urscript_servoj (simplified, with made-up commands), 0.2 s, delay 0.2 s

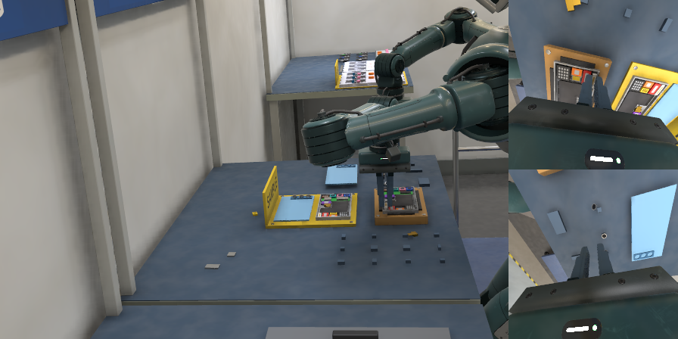R joints 106 49 -110 121 95 -77 -39, 379 -180 97, 0 0 -100, 94 34 0, 16. L joints 79 39 -93 132 -103 88 23, 300 108 46, 0 0 -100, 94 34 0, 6. Torso joints 341. Base. Camera -207 1544 592, 49 -83 -29, -87 -48 -9
right: servoj([1.8420, 0.8511, -1.9264, 2.1189, 1.6494, -1.3494, -0.6892])
right: rq_move(217)
left: servoj([1.3784, 0.6766, -1.6242, 2.3008, -1.7976, 1.5443, 0.4069])
left: rq_move(241)
set_torso([0.341])
set_base([0.000, 0.000, 0.0000])

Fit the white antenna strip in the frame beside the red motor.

left: servoj([1.3737, 0.6791, -1.6283, 2.3013, -1.8067, 1.5396, 0.4095])
set_base([0.000, 0.000, 0.0002])
